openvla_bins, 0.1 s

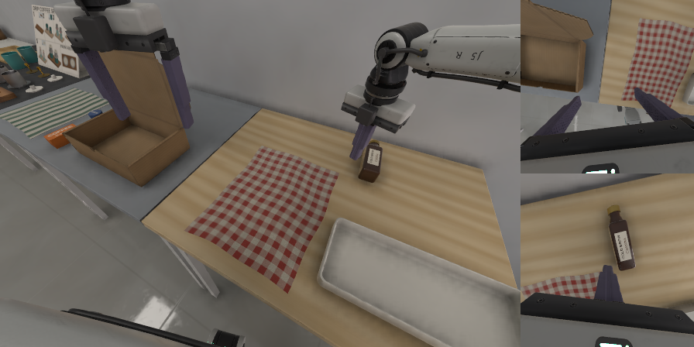R 260 -54 542, 7 63 77, 66 55 -52, 0. L -205 -111 385, 0 68 73, 98 15 -14, 128. Base. Camera 432, 0 -68 -73

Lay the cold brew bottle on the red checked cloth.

133 127 129 128 123 123 80 128 128 128 128 128 128 255 128 128 128
